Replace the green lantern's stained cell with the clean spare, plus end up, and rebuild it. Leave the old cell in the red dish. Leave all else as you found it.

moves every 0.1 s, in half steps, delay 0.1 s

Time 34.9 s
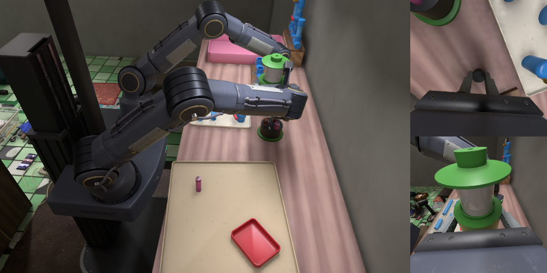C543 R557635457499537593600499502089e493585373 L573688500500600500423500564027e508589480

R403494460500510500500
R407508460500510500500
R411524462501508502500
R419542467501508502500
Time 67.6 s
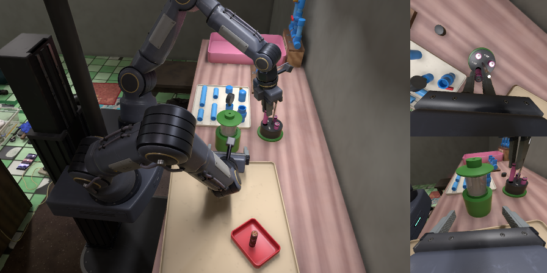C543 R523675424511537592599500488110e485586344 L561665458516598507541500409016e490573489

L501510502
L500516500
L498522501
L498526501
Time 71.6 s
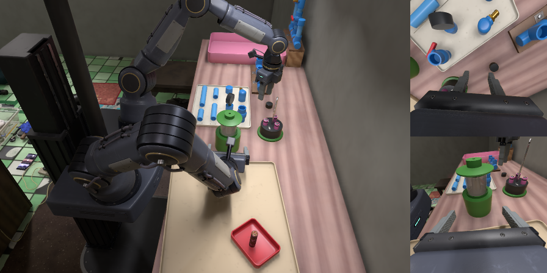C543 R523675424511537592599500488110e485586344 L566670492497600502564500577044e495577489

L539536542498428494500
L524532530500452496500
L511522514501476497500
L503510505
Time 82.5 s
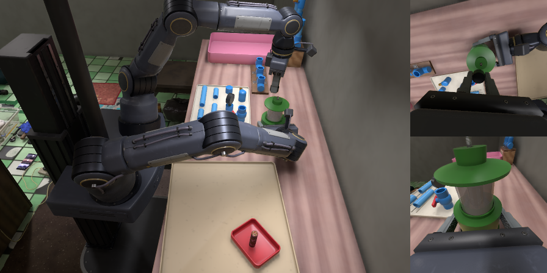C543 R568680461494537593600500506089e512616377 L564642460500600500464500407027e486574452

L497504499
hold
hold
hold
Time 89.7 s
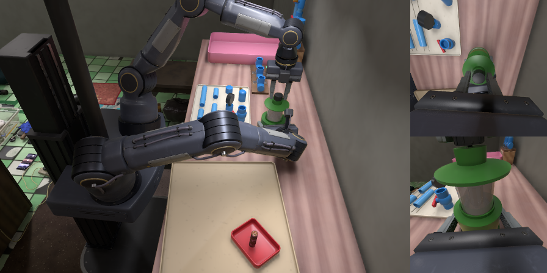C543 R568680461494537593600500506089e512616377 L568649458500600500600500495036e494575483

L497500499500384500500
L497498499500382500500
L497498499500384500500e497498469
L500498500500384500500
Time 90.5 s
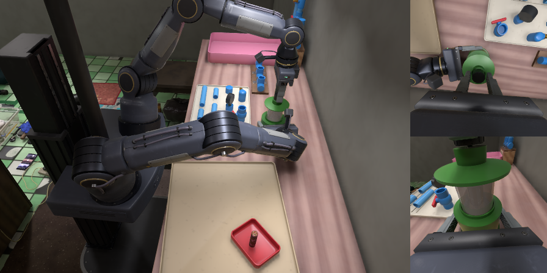C543 R568680461494537593600500506089e512616377 L568648458500600500496500600036e492574472

L497498499500386500500
L497498499500384500500
L497498499500382500500
L498500501500384500500e499506462
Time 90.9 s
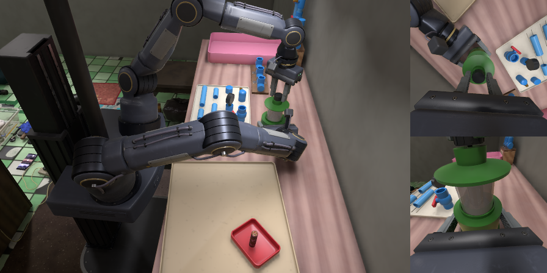C543 R568680461494537593600500506089e512616377 L568648458500600500423500564036e491574467

L499498498499384498500
L499498498500382500500
L498498501500382500500
L498500501500384500500
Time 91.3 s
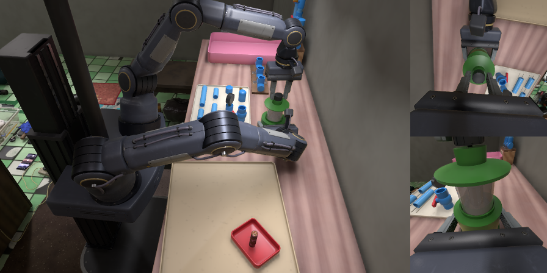C543 R568680461494537593600500506089e512616377 L568648458500600500401500486036e491575460

L497500499500384500500
L497498499500382500500
L497498499500386500500
L498498501500386500500
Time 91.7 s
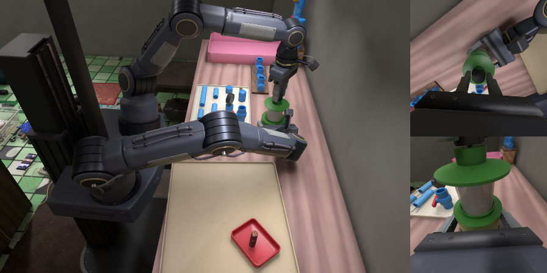C543 R568680461494537593600500506089e512616377 L568648458500600500443500418036e491576453

L498500501500420500500
L498498501502466499500
hold
L497498499500500500500
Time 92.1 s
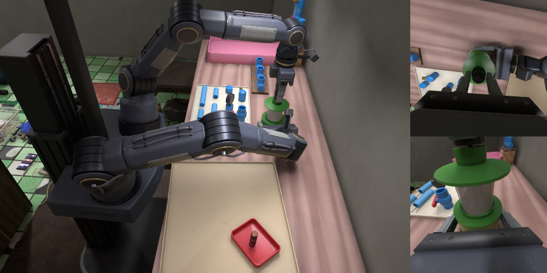C543 R568680461494537593600500506089e512616377 L568648458500600500496500400036e491578449

L497500499500500500486
hold
L500498500
hold
hold
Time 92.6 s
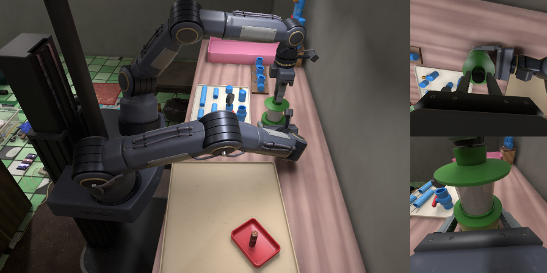C543 R568680461494537593600500506089e512616377 L568648458500600500496500400028e491578449

hold
L497498499500504500500
L497498499500538500492
L498500501500582500500
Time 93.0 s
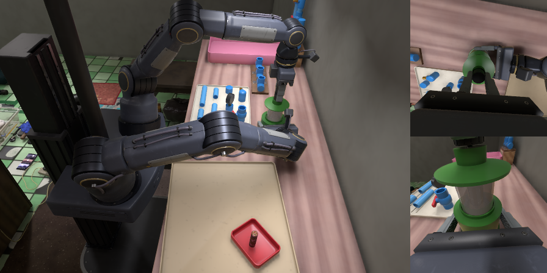C543 R568680461494537593600500506089e512616377 L568648458500600500493500400027e491578449

L498500501500608500500
L498500501500614500500e503492527
L497500499500616500500
L497500499500616500500
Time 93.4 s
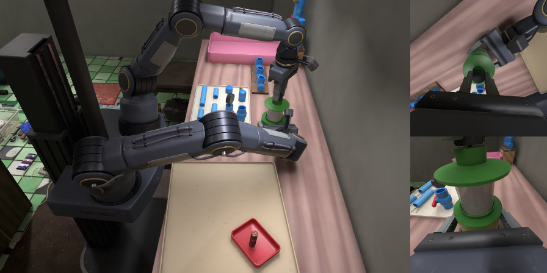C543 R568680461494537593600500506089e512616377 L568648458500600500426500433027e490576454

L497500499500616500500
L498500501500616500500
L497500499500616500500
L498500501500616500500
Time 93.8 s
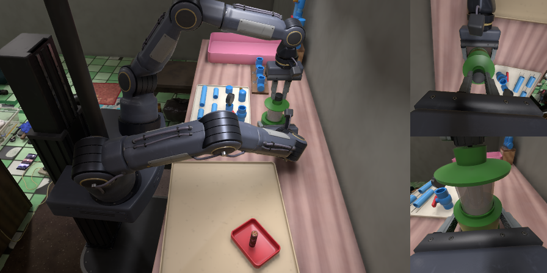C543 R568680461494537593600500506089e512616377 L568648458500600500400500509027e491574461

L497500499500618500500
L497500499500616500500
L497500499500616500500
L497500499500618500500
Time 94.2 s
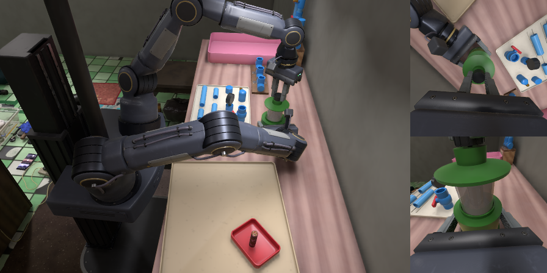C543 R568680461494537593600500506089e512616377 L568648458500600500440500580027e491573468

L497500499500616500500
L497500499500618500500e508504519
L498500501500618500500
L497500499500616500500
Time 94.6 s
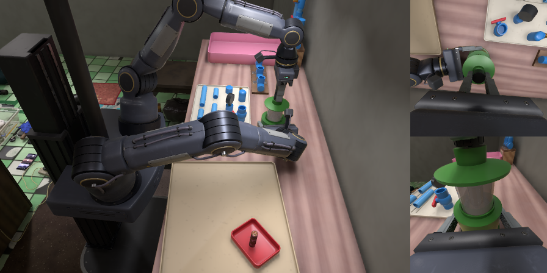C543 R568680461494537593600500506089e512616377 L568649458500600500518500598027e492573473

L498500501500616500500
L498500501500618500500
L498500501502616499500
L497500499502614499500
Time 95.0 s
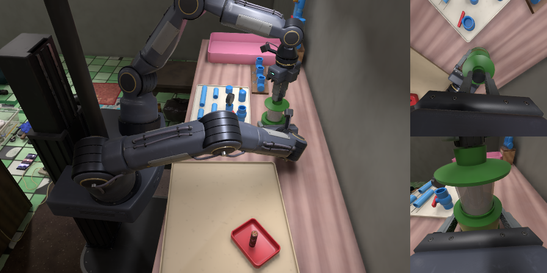C543 R568680461494537593600500506089e512616377 L568649458500600500586500552027e494574479

L498500501500614500500
L498500501500618500500
L497500499500618500500
L497500499500618500500
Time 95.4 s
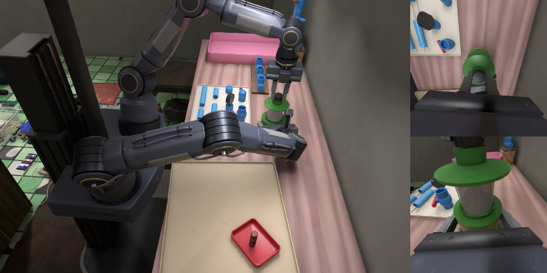C543 R568680461494537593600500506089e512616377 L568649458500600500596500472027e495576483

L497500499500616500500
L497500499500618500500
L497500499500616500500
L497500499500614500500
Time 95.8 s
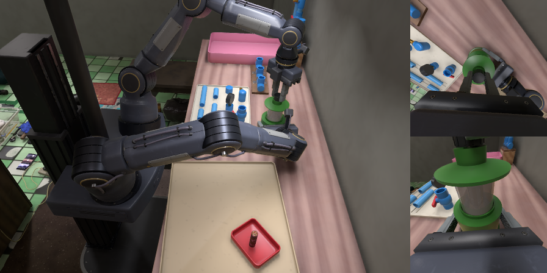C543 R568680461494537593600500506089e512616377 L568649458500600500544500410027e496577488

L497500499500578500500
L498500501500536500500
hold
hold
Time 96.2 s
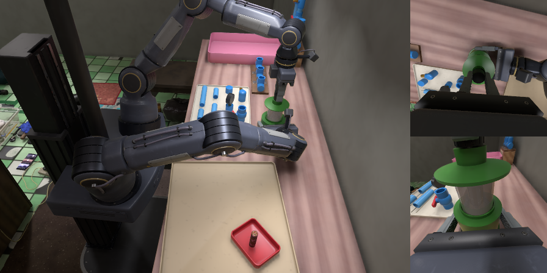C543 R568680461494537593600500506089e512616377 L568649458500600500499500400027e497579491

L497500499500500500510
L497500499500500500509
hold
hold
L499498498499496498500
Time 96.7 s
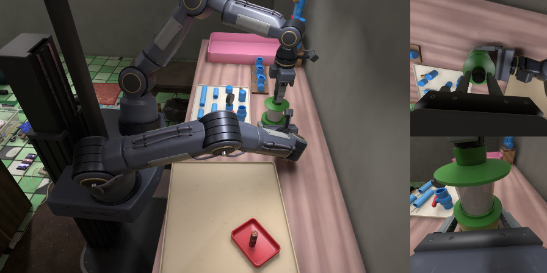C543 R568680461494537593600500506089e512616377 L568649458500600500499500400037e497579491

L499498498499462498500
L500498500500418500500e496492479
L498498501500392500500
L497498499500384500500
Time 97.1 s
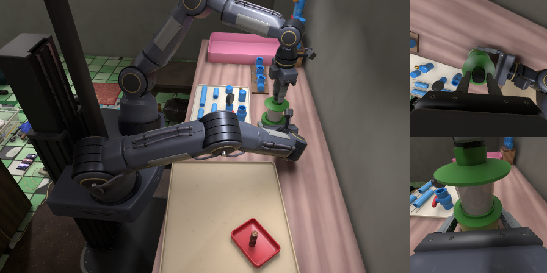C543 R568680461494537593600500506089e512616377 L568649458500600500526500403036e497578489

L497498499500384500500
L499498498500382500500
L499498498500384500500
L497498499500382500500
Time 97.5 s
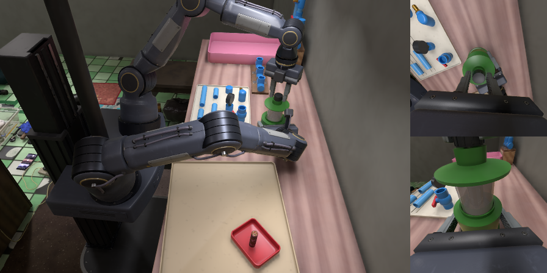C543 R568680461494537593600500506089e512616377 L568649458500600500589500454036e495576485

L497498499500382500500
L497500499500384500500
L500500500500384500500
L497498499500384500500
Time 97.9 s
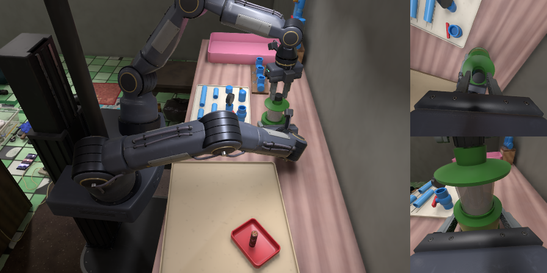C543 R568680461494537593600500506089e512616377 L568649458500600500594500535036e494574480

L497498499500382500500
L497500499500382500500
L500500500500386500500e497500466
L500498500500386500500
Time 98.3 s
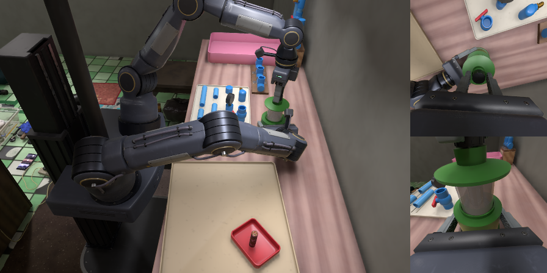C543 R568680461494537593600500506089e512616377 L568649458500600500536500593036e493574476

L497498499500382500500
L497498499500384500500
L497498499500384500500
L497498499500382500500
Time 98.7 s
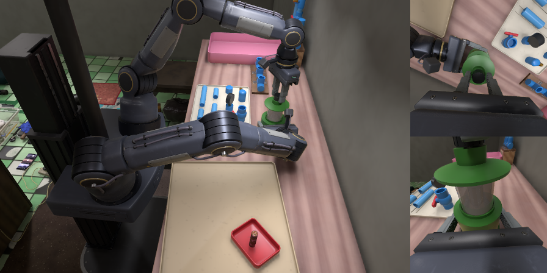C543 R568680461494537593600500506089e512616377 L568649458500600500456500590036e492573469

L497500499500382500500
L498500501500382500500
L500498500499386498500
L499498498499384498500
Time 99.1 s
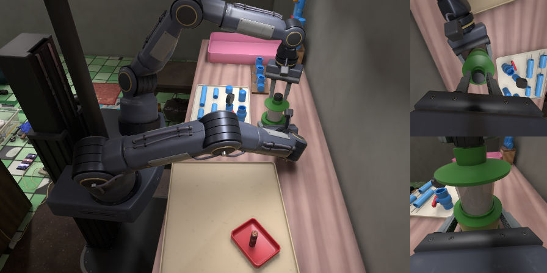C543 R568680461494537593600500506089e512616377 L568649458500600500404500527036e491574464

L497500499500384500500
L497500499500384500500e502514458
L498498501500384500500
L497498499500384500500
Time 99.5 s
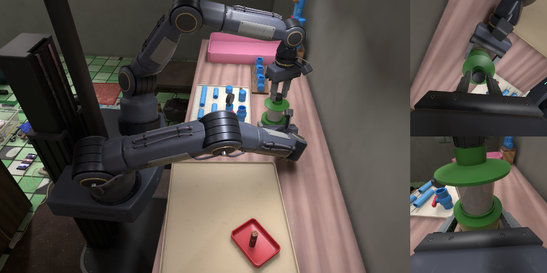C543 R568680461494537593600500506089e512616377 L568649458500600500415500448036e491575457

L498498501500382500500
L498500501500386500500
L497498499500418500500
hold
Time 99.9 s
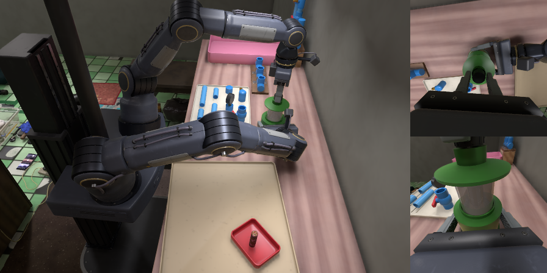C543 R568680461494537593600500506089e512616377 L568649458500600500490500401036e491578449

L498498501500494500500
hold
L499500498500500500483
hold
